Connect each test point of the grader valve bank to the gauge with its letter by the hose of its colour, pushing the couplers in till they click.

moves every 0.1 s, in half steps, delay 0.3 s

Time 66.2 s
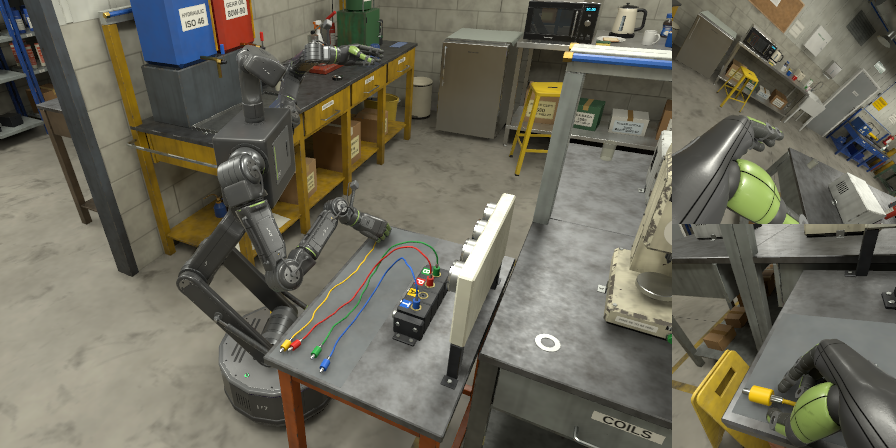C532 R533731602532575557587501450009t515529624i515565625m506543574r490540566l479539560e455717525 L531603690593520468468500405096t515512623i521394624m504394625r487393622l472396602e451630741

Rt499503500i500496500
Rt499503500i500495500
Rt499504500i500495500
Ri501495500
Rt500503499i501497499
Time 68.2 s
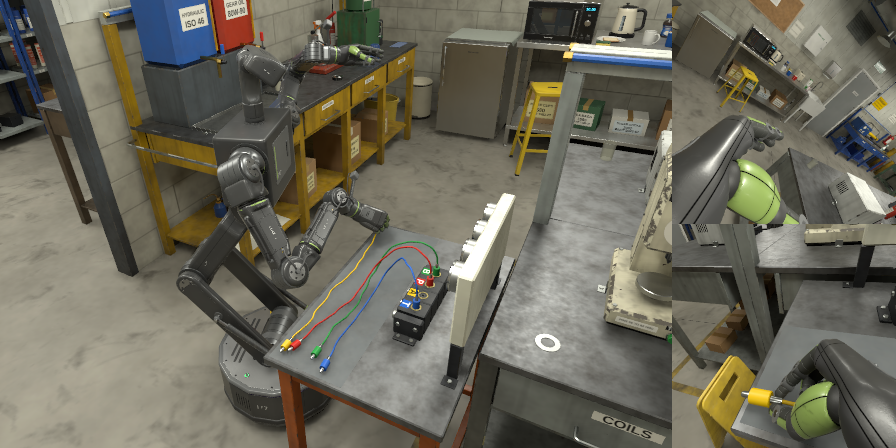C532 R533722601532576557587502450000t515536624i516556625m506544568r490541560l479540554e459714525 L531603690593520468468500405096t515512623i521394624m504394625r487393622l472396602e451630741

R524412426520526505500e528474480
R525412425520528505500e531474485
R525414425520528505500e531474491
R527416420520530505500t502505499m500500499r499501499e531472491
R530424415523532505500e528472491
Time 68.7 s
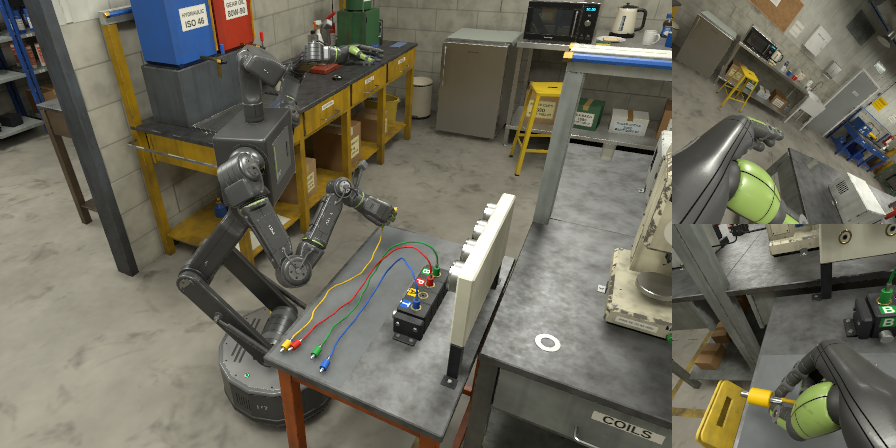C532 R539704587540569561576512436000t515536624i516556625m506544568r490541560l479540554e463710521 L531603690593520468468500405096t515512623i521394624m504394625r487393622l472396602e451630741

R531432410524532507500t501505499e527472490
R529436406524534507500t500504499
R527440403524536507500
R519456396524536507500
R511476388526536505500
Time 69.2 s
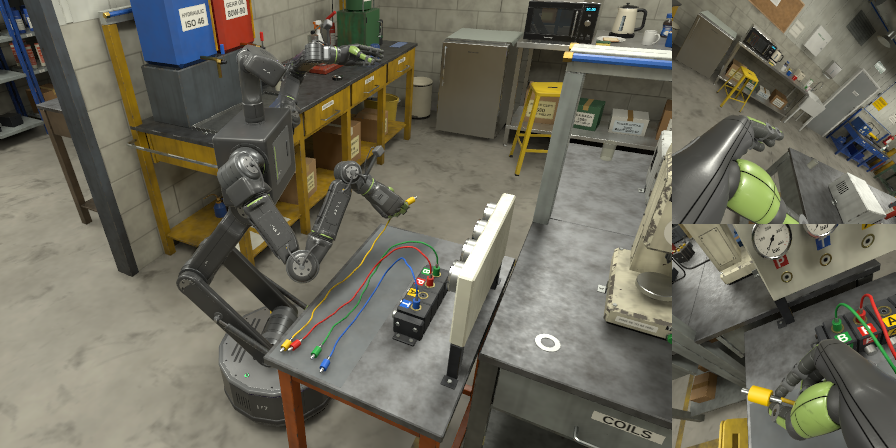C532 R547682565554558561554531422000t516536624i516556625m506544567r490541560l479540554e471703518 L532603690593520468468500405096t515512623i521394624m504394625r487393622l472396602e451630741

R503488381526536505500e483492472
R499494383524534507500e477484458
R501494381524536507500e471472444
R501494381524536507500e469466443
R501494384524536507500e479472458
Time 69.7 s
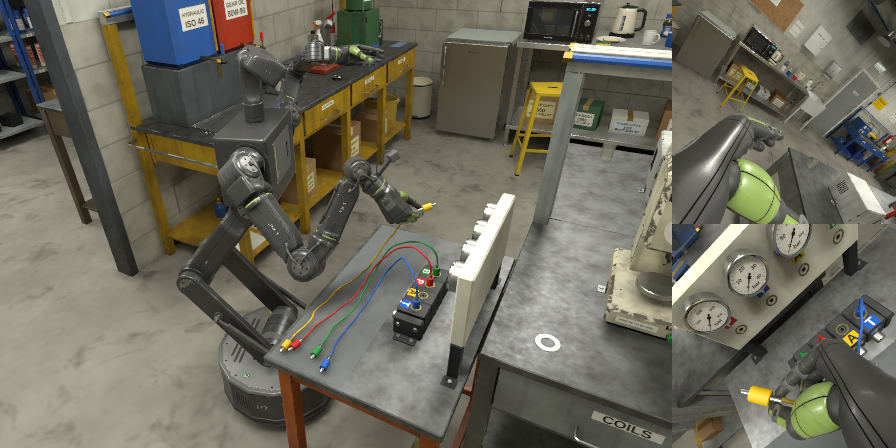C532 R552672536570549553525553419000t516536624i516556625m506544567r490541560l479540554e472698514 L532603690593520468468500405096t515512623i521394624m504394625r487393622l472396602e451630741

R501502387526536505500e488484478
R501530407527538507500e489504495
R503560428527538507500
R509578448524536507500t501506498i501494498m500500499l500500499
R515578459521534507500t501505499i501496499
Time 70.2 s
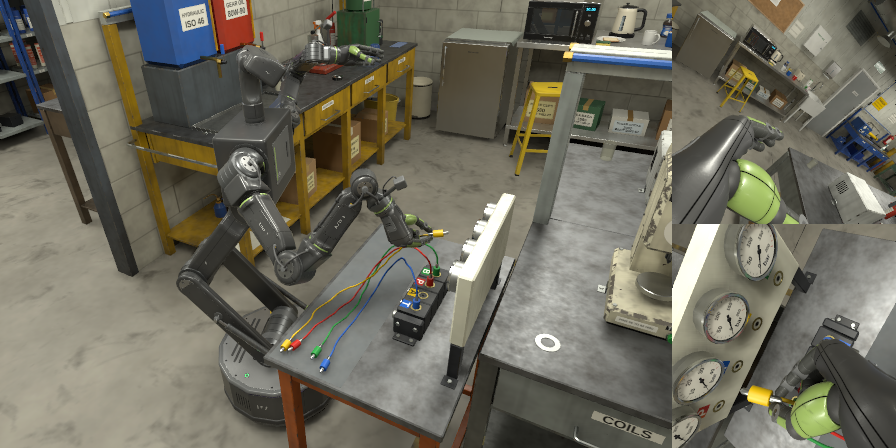C532 R554671504582542538495572431000t516536624i516556625m506544567r490541560l479540554e466691502 L532603690593520468468500405096t515512623i521394624m504394625r487393622l472396602e451630741

R522562471516526504500t501506498i501494498r500500499
R525542480511516503500t501507498i501493498m500500498r500501498l500501499
R518520490t500508498i501492497m500501498l500501498
Rt499506498m500501498r500501498
Rt500503499i501495499l501500500
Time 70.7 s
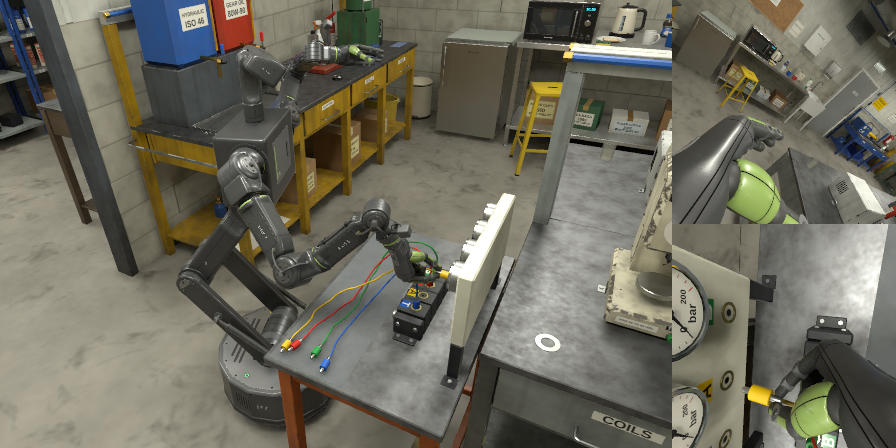C532 R558690489589541521473584453000t516536624i516556625m506544566r490542559l478540553e465697506 L532603690593520468468500405096t515512623i521394624m504394625r487393622l472396602e451630741

Rt500504499m500499501r500500501
Rm500499502l501499502
Rr500499502
R497496500
hold
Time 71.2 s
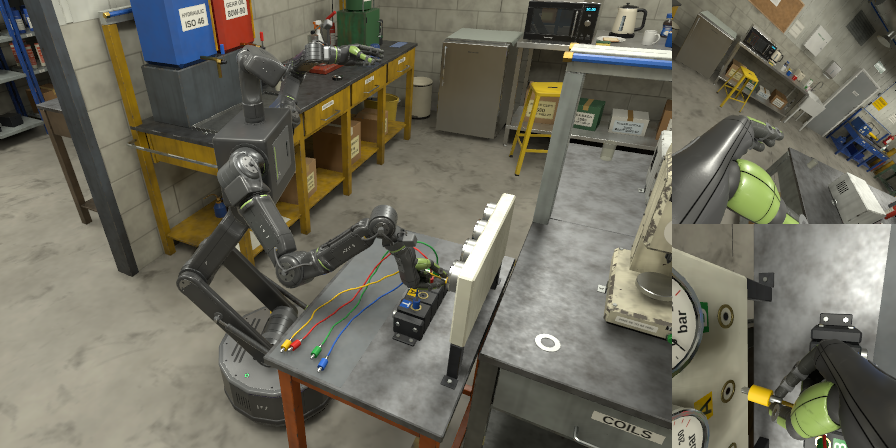C532 R560692488589541519471585456000t516536624i516556626m506545564r490542557l478541552e466697507 L532603690593520468468500405096t515512623i521394624m504394625r487393622l472396602e451630741

hold
R497498500
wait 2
R504498496500494500500
R510500493500488500500
R513500490501486501500
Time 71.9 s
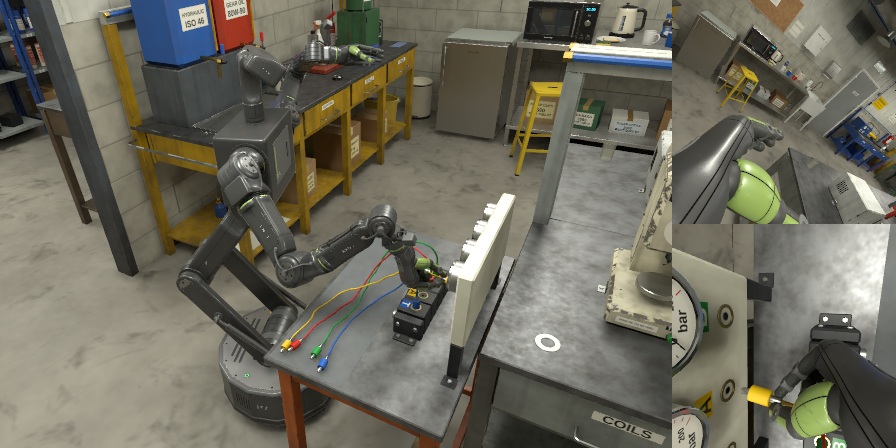C532 R560692488589541519471585456000t516536624i516556626m506544566r490542559l479540554e466697507 L532603690593520468468500405096t515512623i521394624m504394625r487393622l472396602e451630741

R513500490501486501500
R510498490
R510498493
R510498493
R508498494
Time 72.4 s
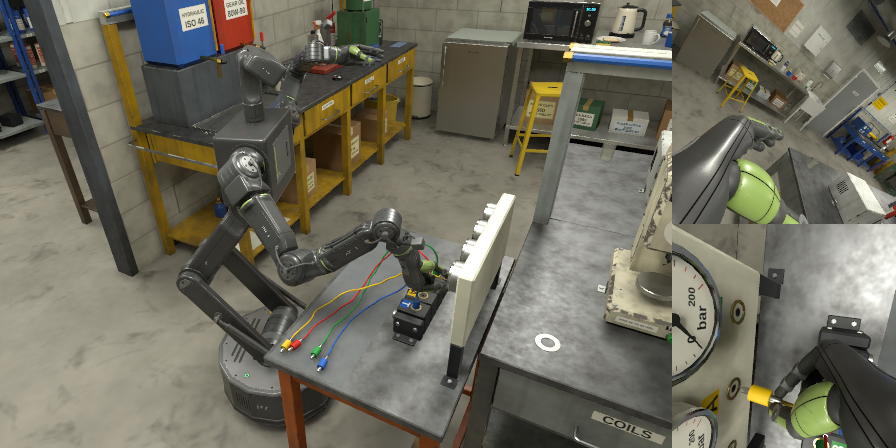C532 R563693486586542528474585454000t516536624i516556626m506544566r490542559l479540554e468694506 L532603690593520468468500405096t515512623i521394624m504394625r487393622l472396602e451630741

hold
hold
hold
R504496496501502501500t500506499i501493498
R511496494503504503500
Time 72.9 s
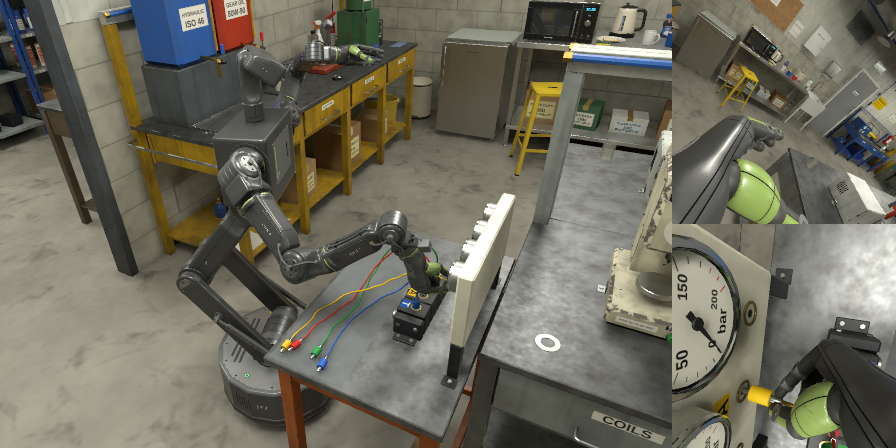C532 R565693485586542529475585453000t516536624i516556626m506544566r490542559l479540554e470692506 L532603690593520468468500405096t515512623i521394624m504394625r487393622l472396602e451630741

R515496493503504506500t501507498r500501499l500501499
R517496491503506506500m500500499
R518494490503506506500t503508498i502491497r500501498l500501499
R517494491504506507500t503509497i502489496m500501498l500500499
R520490491503506506500t504510497i502488495m500501498r500500498l500500499
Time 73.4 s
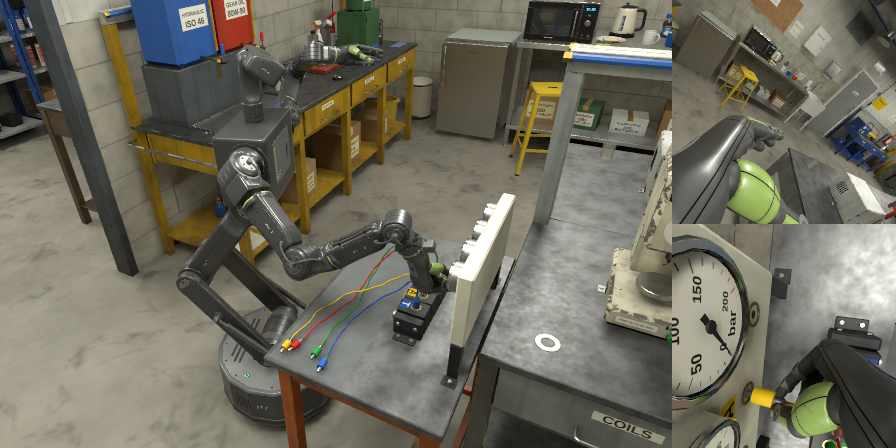C532 R567692484585544528471585456000t514537624i516556626m506544566r490542559l478541553e472690506 L531603690593520468468500405096t515512623i521394624m504394625r487393622l472396602e451630741

R523490494503506503500t505511497i502486495
R521492493501504501500t504512496i503484494m500500499l500501499
R520496494m500500499r500501499
hold
hold
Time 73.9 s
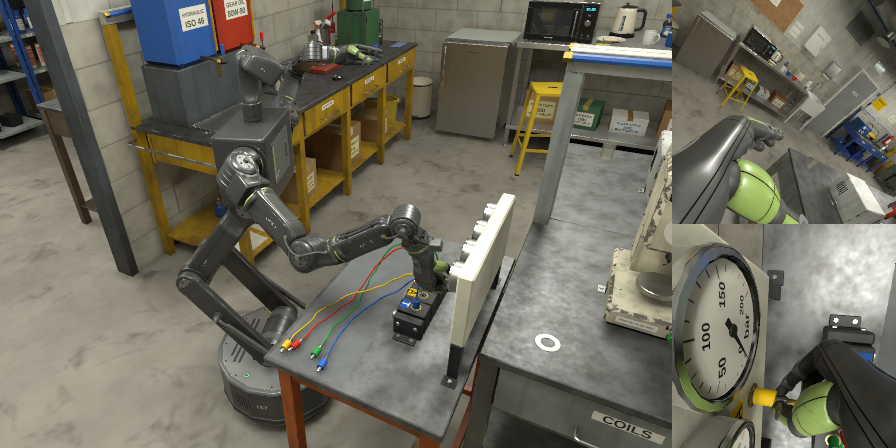C532 R568691483584549526463584460000t513540623i516558626m507545564r490542557l478541552e477685507 L530602690593520468468500405096t515512623i521394624m504394625r487393622l472396602e451630741

R520500494
R516502498
hold
hold
hold
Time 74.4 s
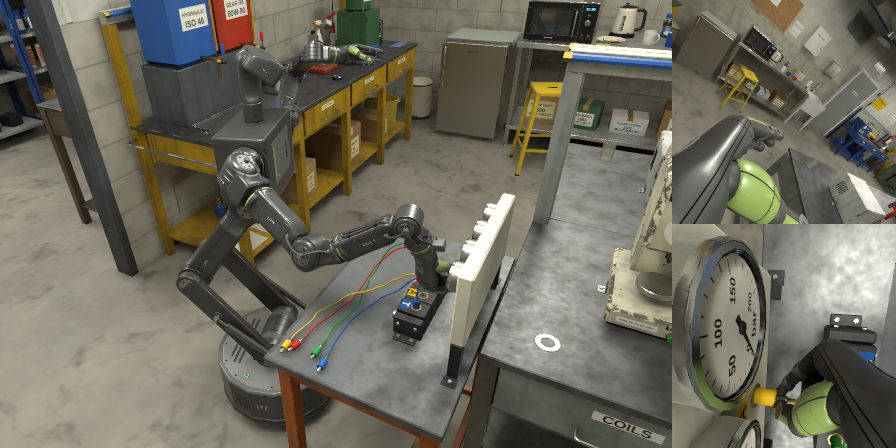C532 R569691483583549525462584461000t513540623i516558626m507545563r490543556l478542551e478684507 L531603690593520468468500405096t515512623i521394624m504394625r487393622l472396602e451630741

R507504498496496490500
R500508497493492485500
R494506500493490485500
R490504502494492489500
Rt501513495i502486495
Rt499512496i501488496
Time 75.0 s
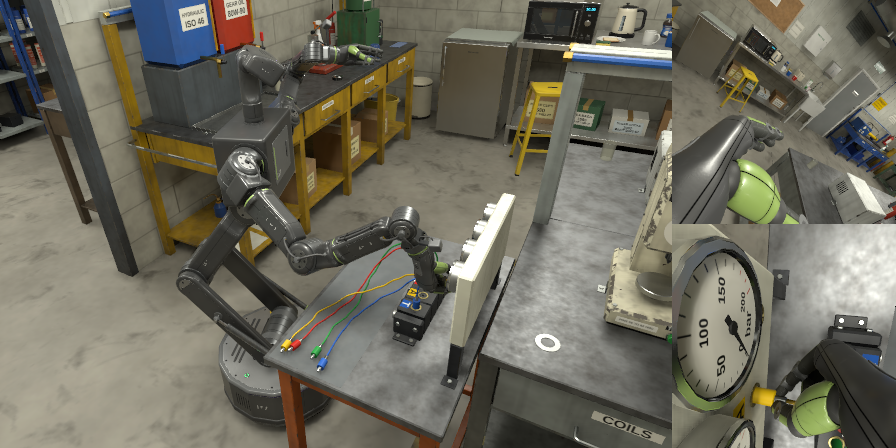C532 R569692483585545526468585457000t514538624i516557626m507545563r490543556l478542551e475687507 L531603690593520468468500405096t515512623i521394624m504394625r487393622l472396602e451630741

Rt499514495i502488495
Rt499515494
hold
Rt499514495 Li499500500m500507500r500502500
Li497500500m500533494r500520501l501508504
Li495500500m501555473r501551487l503537506
Lm502549457r502561457l507560486
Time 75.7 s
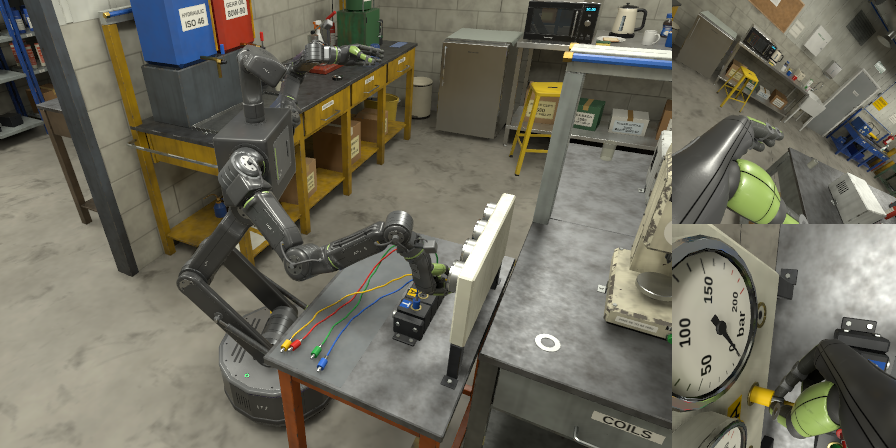C532 R568692483586542528474585454000t515537624i517556625m507545563r490543556l478542551e472690506 L532603690593521468468500405096t515512623i521394624m504394625r487393622l472396602e451630741

Li497500500m502525462r502539448l506551460
Lr502513465l506523456
Lm500502493r501501488l501503473
Rt498515495 Lm500501495l500500490
R492498500t498511496i501491497 L500502500t500495501i500509501m500500496r500499496l500500496
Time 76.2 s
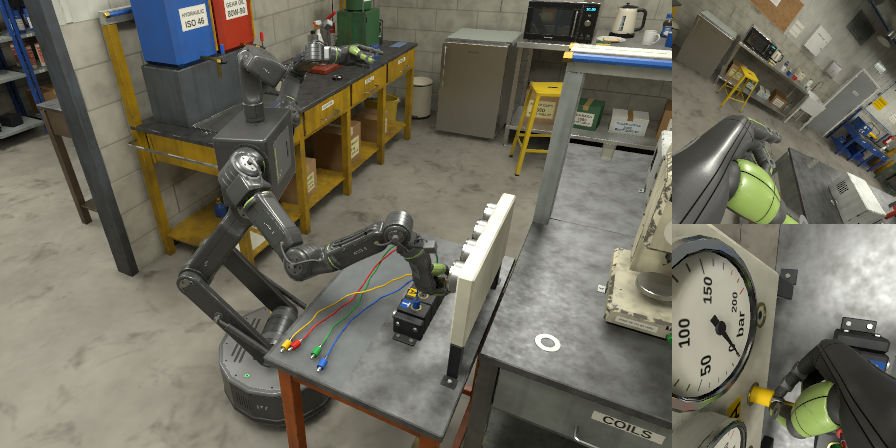C532 R568692483586542528474585454000t515537624i517555625m507545563r490543556l478542551e472690506 L532603690593521468468500405072t515512623i516396624m506455584r489459582l479458588e451630741

R483490497t499504499i500497499e488500489 L514522500500502506500t500488501i500516501
R469478498500498500500t500499500i500501500 L531546499502506513500t500485501i500515501
R448450505494490497500t501496500i500503500 L549574495502510518500t500487500i500513500
R435428515487480493500t501491500i499510500m500500502r500499502l500499501 L559592488503512520500t500488500i500513500
R437426528483472492500t500493500m500498506r500498505l501498505 L556596482505514521500t500487500i500512500
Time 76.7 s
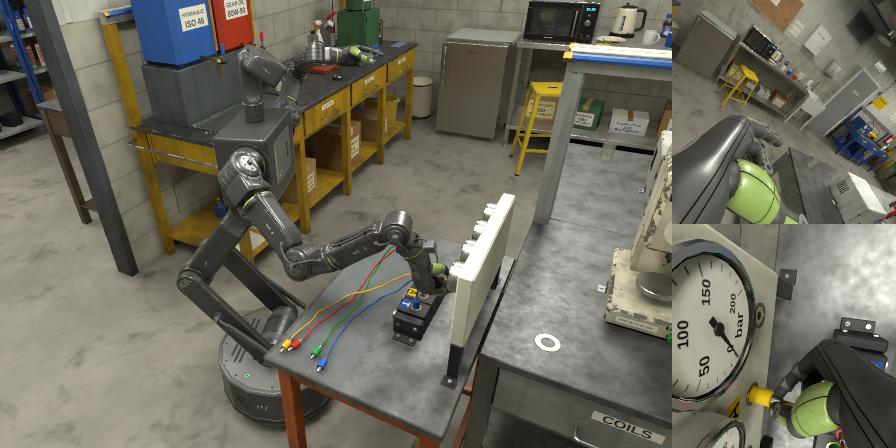C532 R567692483586542528474585454000t515537624i517556625m507545563r490543556l478542551e471690505 L533605690592522468467500406060t515506624i515405625m506456574r490460567l479461560e452631741

R447434538480470492500i499505500m500499504r500499504l500499503e467494474 L546586472506514520500t500488500i500512500e561568492
R447444543479466490500t500498501m500499506r500497504l501499505e454488464 L542586462505516518500t500490500i500512500e555560486
R440460548477462489500m500500505r500498504l501499504e434486456 L536592451507518518500t500491500i500507500e552558483
R436470552476460488500m500500505e427490460 L531602441509520520500t500491500i500505500
R437474553476458488500i499500500r500500502l500500502e437496473 L526598433507522518500t500497499i500506499
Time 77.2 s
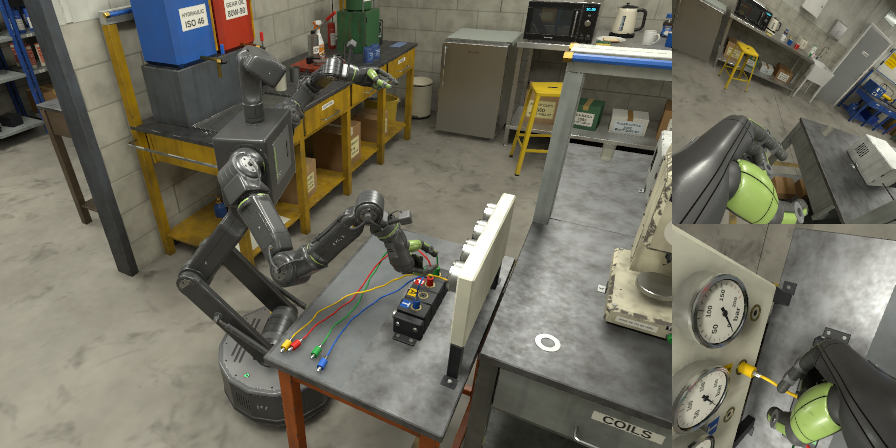C532 R552676489583541538488580441008t515530624i516564625m507544567r490542560l478540555e463690499 L547629686582539459457496410029t515485624i515426625m506456574r490460566l479461560e468647741

R440476553476458488500m500500502r500500502l500500501 L518596426509524517500t502479494i504525492m500500498r500500498l500499498
R439476555476458488500 L511592419510524515500t500497500i500501500m500500501r500501500l500499500
R440476553477460489500r500501501 L503588414509526514500t499501501m500500501r500500501l500500501
R444478549479464490500 L494582408510528513500m500500501r500500501
R453482540480468492500 L487576404510528510500
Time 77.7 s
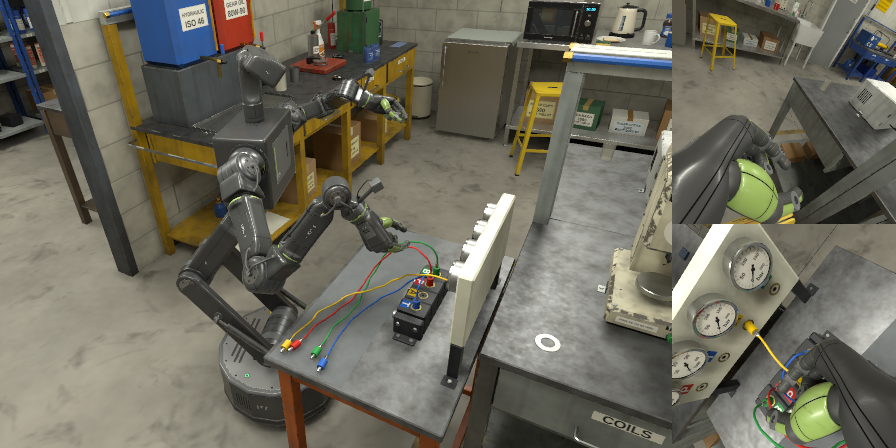C532 R536668503570544556520563425010t515529625i515565625m507543573r490540565l479539559e447688490 L556656669565555448441493420006t516471623i517443623m506456574r490459566l479461559e481664734

R462484530484476493500 L480570403509528508500
R475488520491484495500 L471566400509530508500e536546446
R487494510 L464558399509530505500e534540444
R497498503500498500500 L457552395509532503500e531540439
L449546395509534503500e529540436
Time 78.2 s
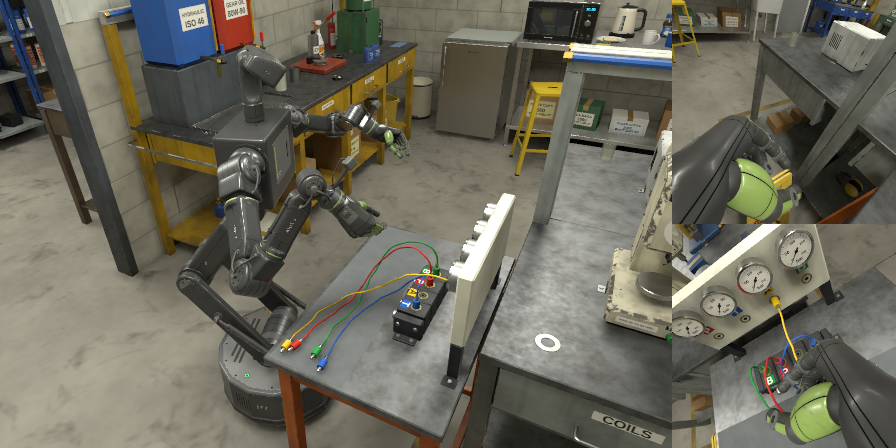C532 R522663515555551566548545425010t515529625i515565625m507543574r490540566l479539559e439689489 L554679643543567439423492437010t515471624i516436625m506456575r490460566l478461560e494680721

L443538398507534501500e526538433
L437532398506532497500e526534430
L435524404504532496500
L432516412504532496500
L439512428503526497500
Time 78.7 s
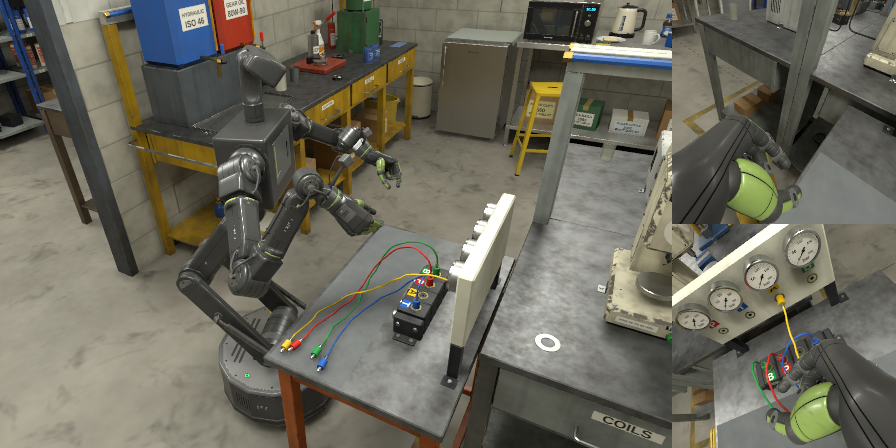C532 R521663517553551567551544426010t515529625i515565625m507543574r490540566l479539559e439689489 L541693614521573435408493462010t515472624i516436625m506456575r490460566l478461560e502691704

L451506444503520497500
L468502467501514499500
L487500488
L497498500
L499498504499500499500
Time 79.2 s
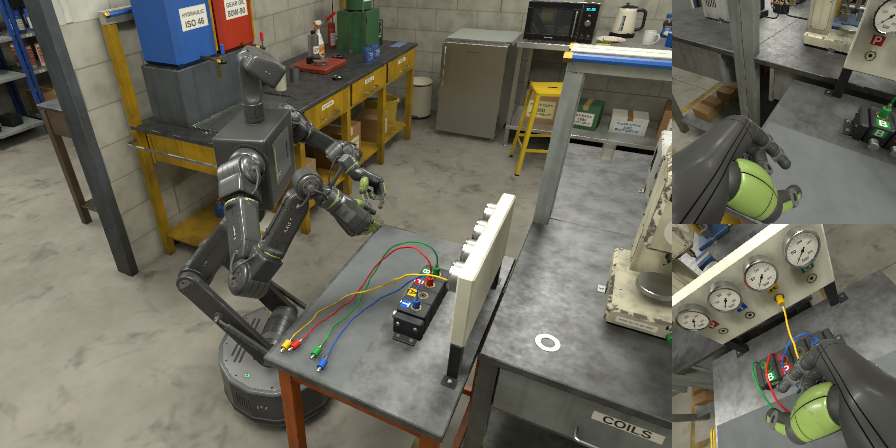C532 R521663516553551567551544426010t515529625i515565625m507543574r490540566l479539559e439689488 L525699592507576435401498486010t515472624i516436625m506456575r490460566l478461560e506698686

hold
hold
L499498501
hold
R497498506 L497496503
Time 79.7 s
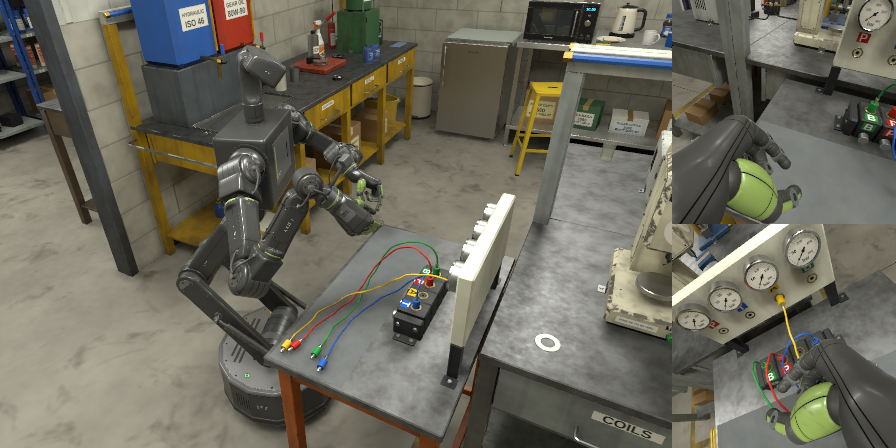C532 R521663516553551567551544426010t515529625i515565625m507543574r490540566l479539559e439689488 L523699590506575435401499489010t515472624i516436625m506456575r490460566l478461560e506698685

hold
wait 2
B500499499
B500495493
B500488482
B500478469
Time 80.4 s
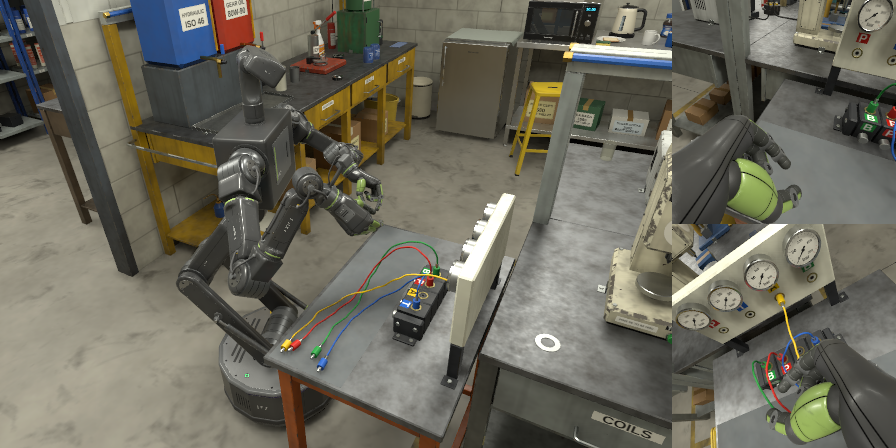C532 R521663517553551567551544426010t515529625i515565625m507543574r490540566l479539559e439689488 L523699590506575435401499489010t515472624i516436625m506456575r490460566l478461560e507698685

B499469456
B499462445
B498456437
B498451431
R497496503 B498449427
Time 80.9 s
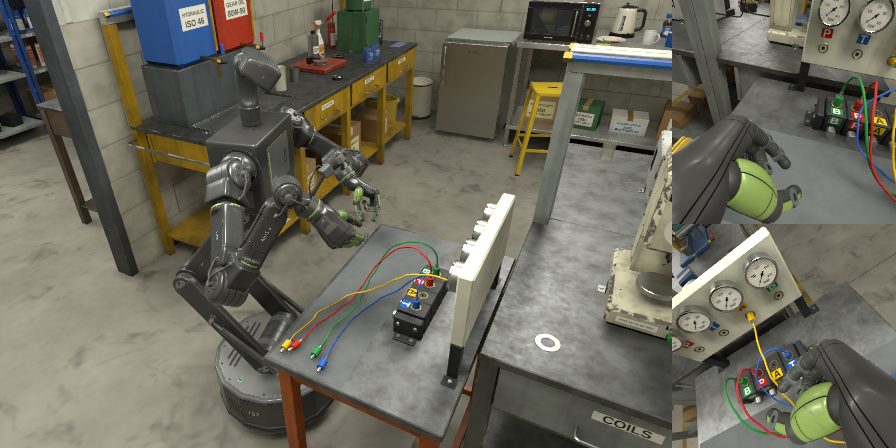C532 R508663497560551561542544421010t515529625i515565625m507543574r490540566l479539559e426689480 L518699570499575434400498500010t515472624i516436625m506456575r490460566l478461560e511698669

B497448424
B497448425
B497451429
B498455435
B498460442
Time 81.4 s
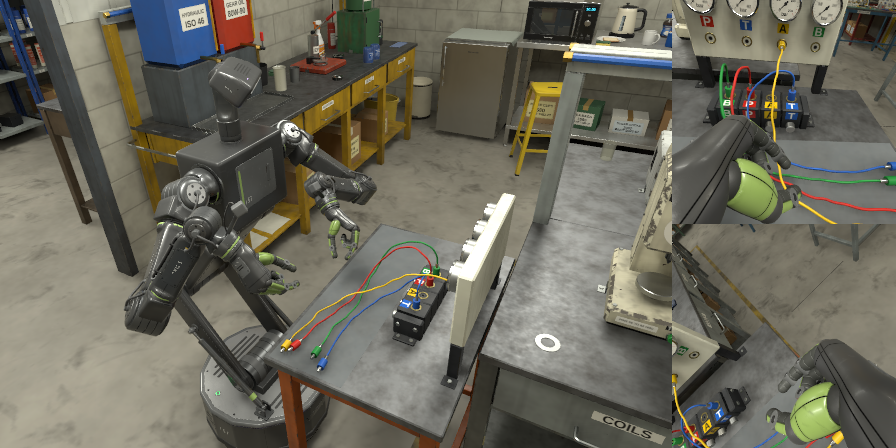C532 R465663454575551543520544413010t515529625i515565625m507543574r490540566l479539559e384689459 L495699520481575437404498527010t515472624i516436625m506456575r490460566l478461560e515698621

B499467451
B500475463
B500483476
B500492489
hold
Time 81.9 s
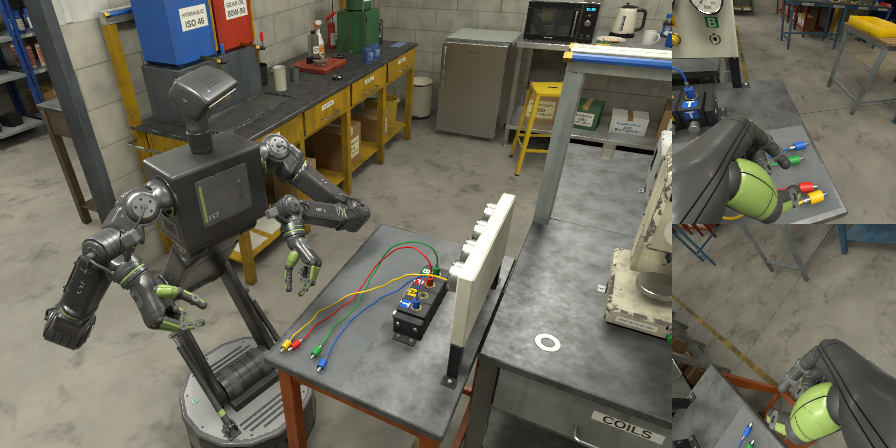C532 R423663428582551525500544410010t515529625i515565625m507543574r490540566l479539559e342689451 L466698487468576443412499547010t515472624i516436625m506456575r490460566l478461560e508698578

hold
hold
hold
hold
hold
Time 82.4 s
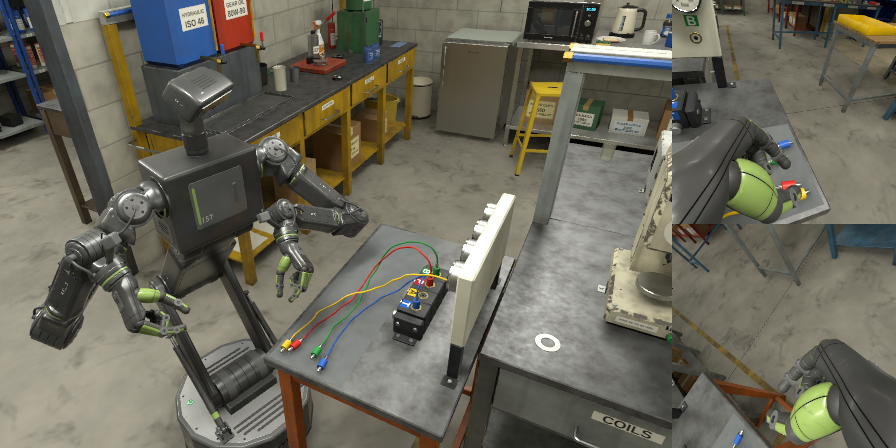C532 R418663426583551523497544410010t515529625i515565625m507543574r490540566l479539559e335689451 L463699483466575443413499550010t515472624i516436625m506456575r490460566l478461560e505698570

hold
hold
hold
L499522501
L496550499
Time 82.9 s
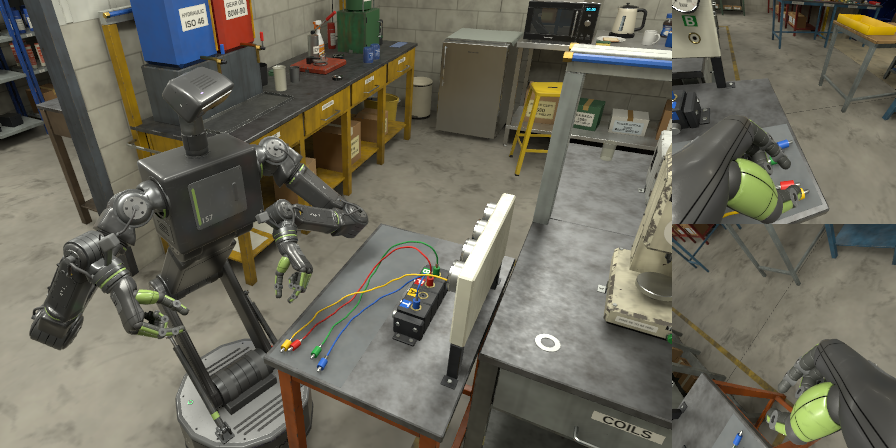C532 R417663425583551523497544410010t515529625i515565625m507543574r490540566l479539559e334689451 L462699483466575444413499550010t515472624i516436625m506456575r490460566l478461560e505698570

L494578497
L496590496e482530539
L496578499e486522531
L497552500e489514520
L499526501
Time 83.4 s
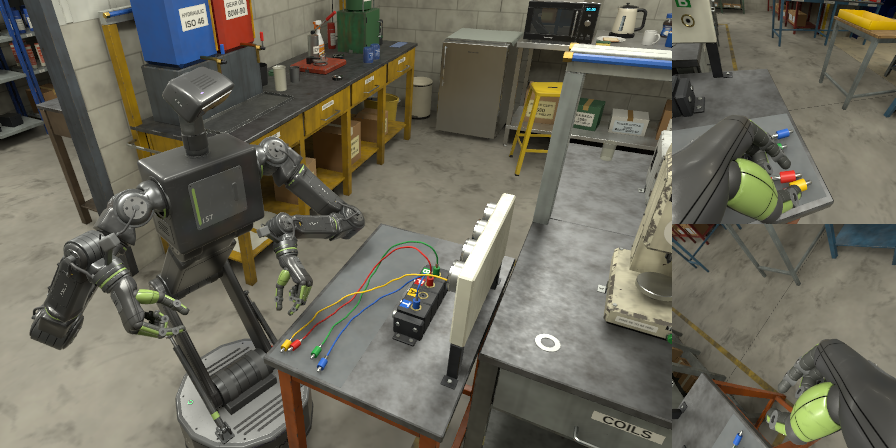C532 R417663425583551523497544410010t515529625i515565625m507543574r490540566l479539559e334689451 L462711482466576444413498550010t515472624i516436625m506456575r490460566l478461560e503703574

hold
hold
hold
hold
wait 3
L501500501500498500500
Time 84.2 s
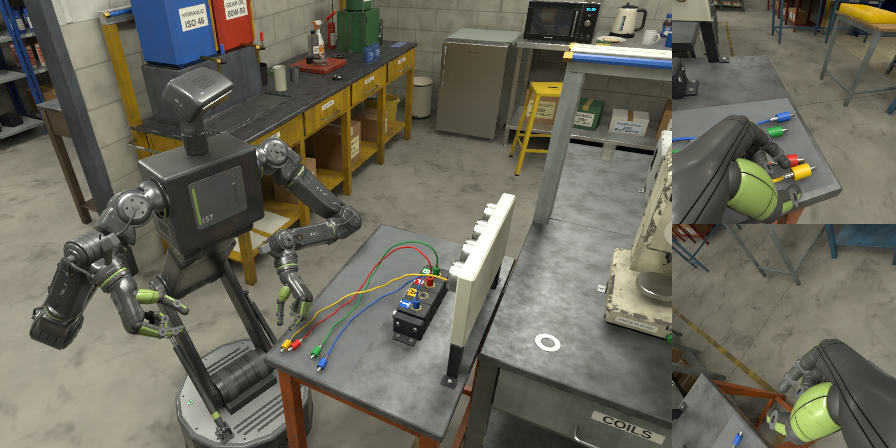C532 R417663425583551523497544410010t515529625i515565625m507543574r490540566l479539559e334689451 L461721481466575444413499550010t515472624i516436625m506456575r490460566l478461560e500706579

L501504501
L501508501500498500500
L503510500500496500500
L501508499
L501508499500498500500
L501508499499498501500
L501508501499496501500
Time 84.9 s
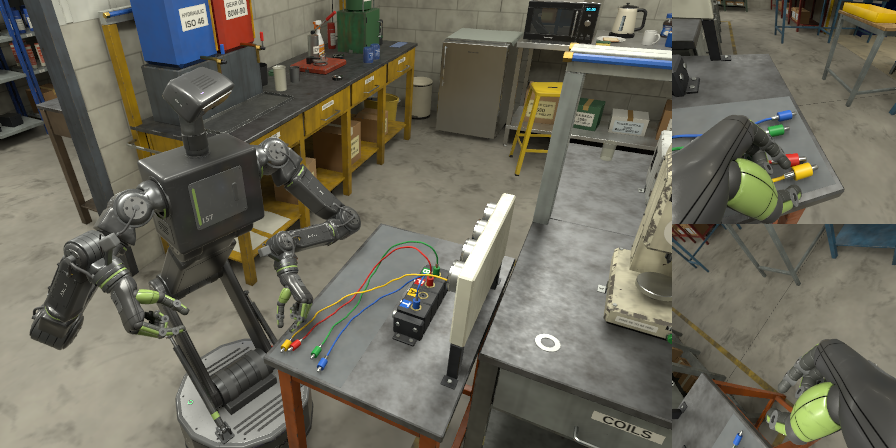C532 R417663425583551523497544410010t515529625i515565625m507543574r490540566l479539559e334689451 L462723481468576443412498548010t515472624i516436625m506456575r490460566l478461560e499707579

L501508501500496500500
L501510499
L503510497500498500500
L504508499
L504508499
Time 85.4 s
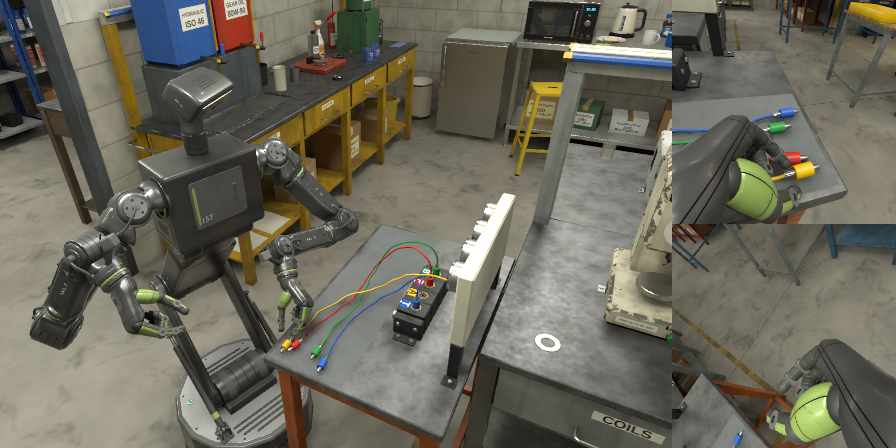C532 R417663425583551523497544410010t515529625i515565625m507543574r490540566l479539559e334689451 L462726480469575442411498545010t515472624i516436625m506456575r490460566l478461560e498708580

L503508500
L503508500
L504508499
L503508497
L503508497
